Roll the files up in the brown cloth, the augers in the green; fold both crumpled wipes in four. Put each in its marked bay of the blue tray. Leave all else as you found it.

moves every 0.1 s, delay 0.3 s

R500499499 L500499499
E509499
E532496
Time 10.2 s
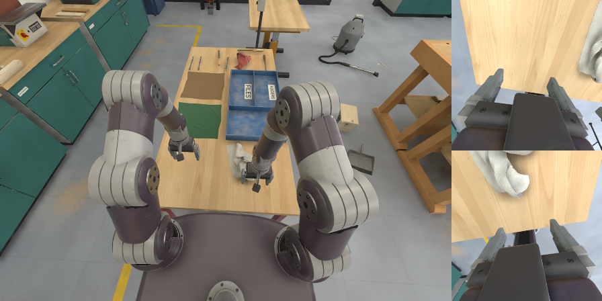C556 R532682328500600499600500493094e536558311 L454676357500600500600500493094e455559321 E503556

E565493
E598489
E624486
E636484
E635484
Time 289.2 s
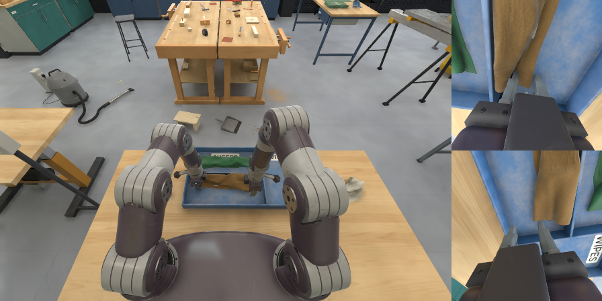C552 R531699344500600500501500600045e534575326 L464717360500600500499500400033e461595334 E500552

hold
L500502498499500500497
hold
L500502497499500500497
hold
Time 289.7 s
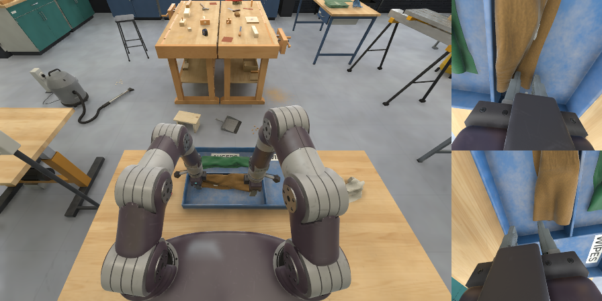C552 R531699344500600500501500600045e534575326 L464717360500600501499501400026e461595334 E500552

L500502497499500500497
hold
L500502497499500500497
hold
L500502497499500500497
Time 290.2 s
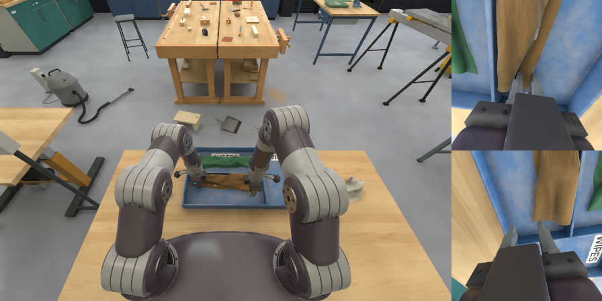C552 R531699344500600500501500600045e534575326 L464717360500600501499501400018e461595334 E500552

hold
L500502496499500500497
hold
L500502497499500500497
hold
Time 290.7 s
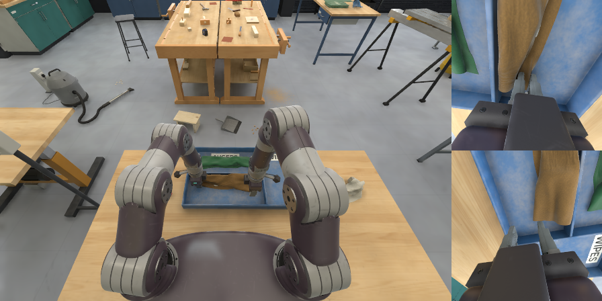C552 R531699344500600500501500600045e534575326 L464717361500600501499501400013e461595334 E500552

L499502497499500501497
hold
L500502497500500500500
hold
hold
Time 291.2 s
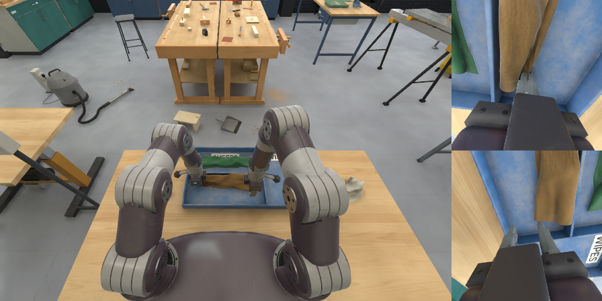C552 R531699344500600500501500600045e534575326 L464717360500600500499500400002e461595334 E500552

L500502497499500500507
hold
hold
hold
hold
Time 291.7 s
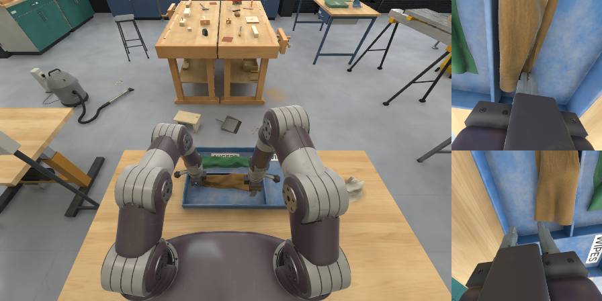C552 R531699344500600500501500600045e534575326 L464717360500600501499501400002e461595333 E500552

L500502497499500500490
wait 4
L500499495
L500494493
L500488491
L500483489
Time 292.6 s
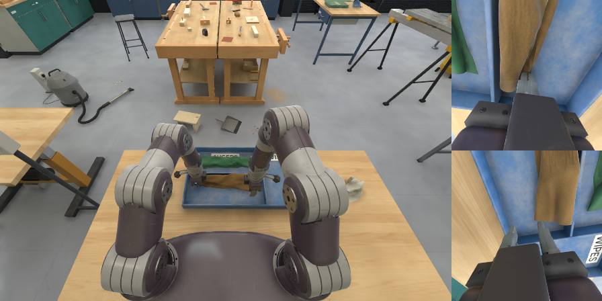C552 R531699344500600500501500600045e534575326 L464717360500600500499500400002e461595334 E500552

L501481489
L501481489
L501481490
L502479492
L504477493
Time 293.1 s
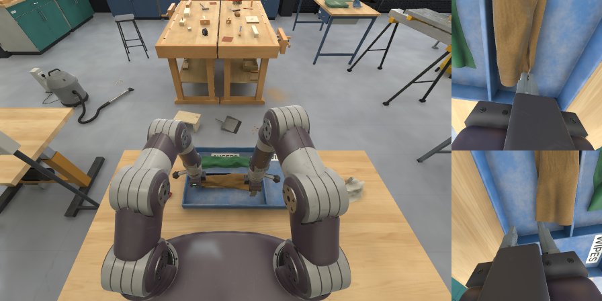C552 R531699343500600500501500600045e534575325 L464711356500600500499500400002e462588331 E500552

L504476493
L504476493
L504476493
L504480495
L503486496
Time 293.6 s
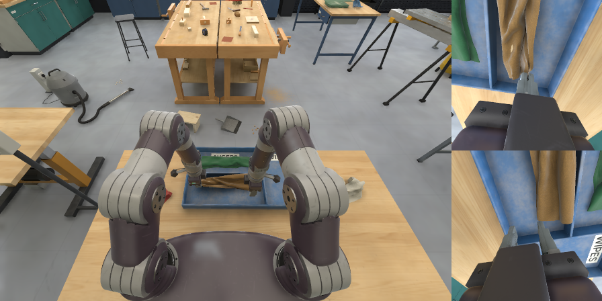C552 R531699343500600500501500600045e534575325 L466699352500600500499500400002e462577325 E500552

L501493498
hold
L500499499
hold
hold
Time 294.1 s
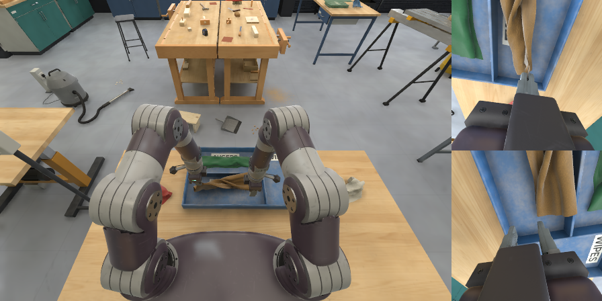C552 R531699344500600500501500600045e534575326 L467691350500600500499500400002e463570321 E500552

hold
hold
R494499501500500500487
R487499503
R479499506
R473499508
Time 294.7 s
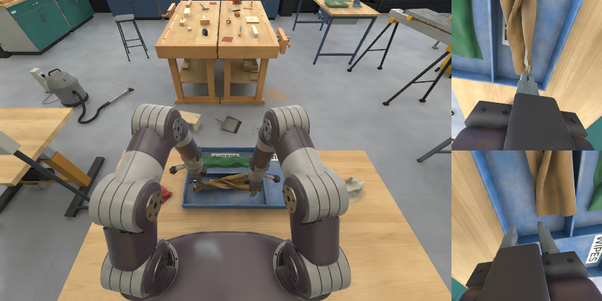C552 R531699344500600500501500600045e534575326 L467691350500600500499500400002e463570321 E500552

R471499508
R471501507
R471504506
R473507503
R478507501
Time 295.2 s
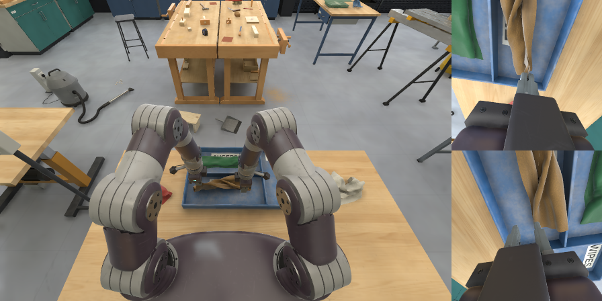C552 R522699347501600500501500600032e526576325 L467691350500600500499500400002e463570321 E500552

R484505501
R492502500
hold
hold
hold
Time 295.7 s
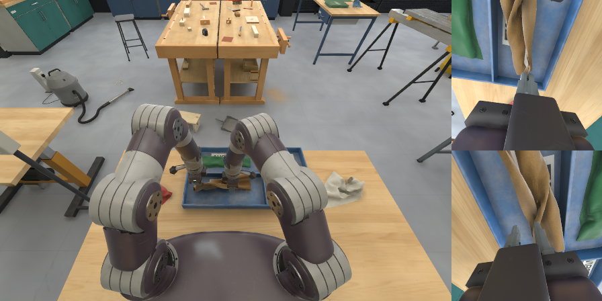C552 R507702350501600500501500600032e518581325 L467691350500600500499500400002e463570321 E500552

hold
hold
R501499498
hold
hold
R500499499
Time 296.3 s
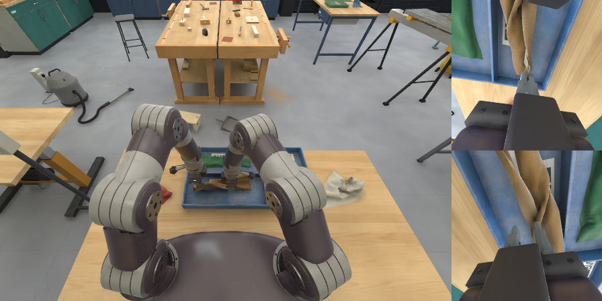C552 R507703350500600500501500600032e518581325 L467691350500600500499500400002e463570321 E500552

hold
R498500499500500500494
R494501498
R491505498
R492509498
R496512498
R499513499
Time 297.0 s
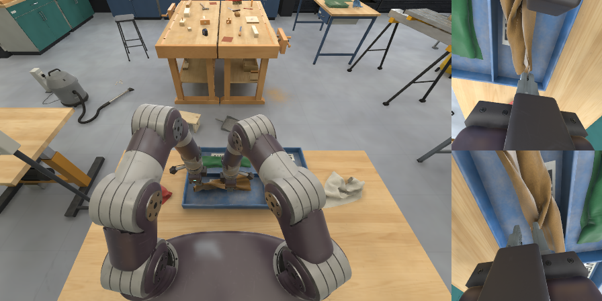C552 R505703349500600500501500600026e517582324 L467691350500600500499500400002e463570321 E500552

R500512499
R500509500
R500506499
hold
hold
